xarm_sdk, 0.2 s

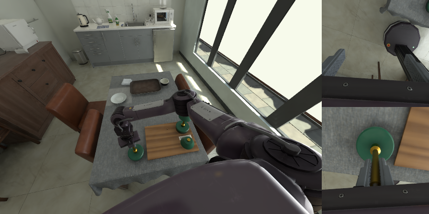R 436 13 143, 0 0 -100, -2 -100 0, 13. L 291 416 578, 0 0 -100, 0 -100 0, 110. Base. Head -26 49. Camera 125 -32 808, 59 -29 -75, -43 -90 0
right.set_servo_cartesian([435.6, 12.9, 142.7, 179.9, 0.0, -1.1])
right.set_gripper_position(104)
left.set_servo_cartesian([291.2, 416.0, 578.0, 179.9, 0.1, 0.1])
left.set_gripper_position(850)
base.move(0.0, 0.0, 0.0)
head.move(-25.7, 48.6)

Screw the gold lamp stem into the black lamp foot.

right.set_servo_cartesian([434.9, 12.7, 141.1, 179.9, 0.1, -1.1])
right.set_gripper_position(189)
left.set_servo_cartesian([291.3, 416.0, 578.0, 179.9, 0.0, 0.1])
base.move(-0.1, 0.0, 0.0)
